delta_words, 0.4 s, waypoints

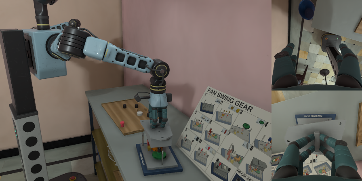R 79 400 793, 0 100 0, -14 0 99, 8, tips 18 -11 131, 19 13 131, -19 13 131, -19 -11 131. L -429 257 1627, 0 100 0, 57 0 -82, 112, tips 19 66 131, 19 -66 131, -19 -66 131, -19 66 131. Base. Camera 555, 0 31 95, 100 1 0

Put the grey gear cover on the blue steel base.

R right 1 down 14 near 1 tipaway 0 close 8t500515493i500477488m500477488r500523488 L right 0 tipaway 0 B500500500
